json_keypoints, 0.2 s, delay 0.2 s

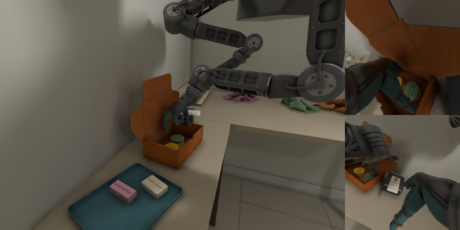R 133 -54 195, 6 12 -99, 89 -46 -1, 96, tips 15 -12 123, 21 106 124, 4 106 125, -13 107 122. L 349 67 78, 0 0 -100, -93 -35 0, 92, tips 15 7 125, 24 -100 125, 6 -100 126, -10 -40 66. Base. Camera 454 733 419, -12 -91 -40, -99 13 0
{"right": {"points": [125.9, -68.8, 314.4, 81.2, -27.6, 195.8, 184.2, -81.0, 195.1], "thumb": [14.9, -12.0, 123.1], "index": [21.1, 105.6, 124.2], "middle": [3.9, 106.3, 125.3], "ring": [-12.5, 106.7, 121.6]}, "left": {"points": [348.4, 67.3, 198.4, 296.2, 47.2, 78.3, 401.2, 87.0, 78.5], "thumb": [15.1, 6.9, 124.6], "index": [23.8, -100.2, 125.5], "middle": [6.2, -100.5, 125.6], "ring": [-10.0, -40.4, 66.0]}, "base": [0.0, 0.0, 0.000]}

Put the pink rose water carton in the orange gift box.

{"right": {"points": [125.8, -68.6, 314.4, 81.2, -27.4, 195.8, 184.1, -80.9, 195.2]}, "left": {"points": [378.7, 120.2, 237.9, 323.5, 109.9, 118.0, 433.5, 131.5, 117.9], "thumb": [15.1, 6.5, 124.3], "index": [23.7, -99.8, 125.5], "middle": [6.1, -101.1, 125.5], "ring": [-10.0, -40.3, 65.3]}, "base": [-0.1, -0.2, 0.000]}
